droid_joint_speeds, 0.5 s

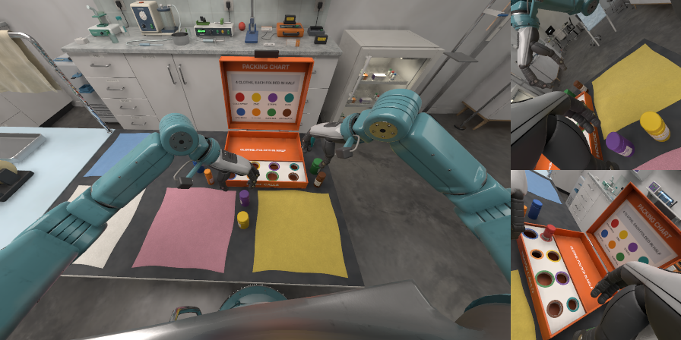R joints 44 52 -29 128 52 -86 30, 470 -230 152, 0 0 -100, 94 34 0, 53, tips 15 13 124, 21 81 126, 4 81 125. L joints 58 21 -54 106 68 -81 -20, 427 2 105, 0 2 -100, -6 100 2, 57, tips 15 -11 124, 21 -83 126, 4 -83 125. Torso joints 276. Base. Head -8 52. Camera 155 -10 524, 61 -9 -79, -14 -99 0

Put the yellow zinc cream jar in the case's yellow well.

[0.00, 0.00, 0.00, 0.00, 0.00, 0.00, 0.00, 0.44, 0.000, 0.000, 0.000, 0.000, 0.000, 0.000, 0.000, 0.000, 0.000, -0.19, 0.09, -0.10, 0.42, -0.06, 0.02, 0.08, 0.40, 0.000, 0.000, 0.000, 0.000, 0.000, 0.000, 0.000, 0.000, 0.000, 0.000, 0.000, 0.000, 0.000, 0.00, 0.00]
